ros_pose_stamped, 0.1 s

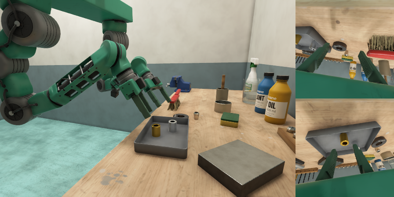R 342 -110 86, 48 13 -87, -26 97 0, 46. L 329 124 67, 62 -17 -76, 26 97 0, 88. Base. Camera 541 -601 278, -37 90 -24, 93 38 -3
right_pose: {position: {x: 0.3420, y: -0.1095, z: 0.0863}, orientation: {x: -0.125, y: 0.959, z: 0.033, w: 0.253}}
right_gripper: {position: 0.0461}
left_pose: {position: {x: 0.3295, y: 0.1238, z: 0.0666}, orientation: {x: 0.123, y: 0.931, z: -0.044, w: 0.341}}
left_gripper: {position: 0.0880}
base: {forward: 0.0000, left: 0.0000, turn_left: 0.000}

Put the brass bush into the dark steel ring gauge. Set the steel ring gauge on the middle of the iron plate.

right_pose: {position: {x: 0.3479, y: -0.1081, z: 0.0763}, orientation: {x: -0.125, y: 0.959, z: 0.033, w: 0.253}}
left_pose: {position: {x: 0.3388, y: 0.1197, z: 0.0656}, orientation: {x: 0.140, y: 0.929, z: -0.050, w: 0.340}}
left_gripper: {position: 0.0830}
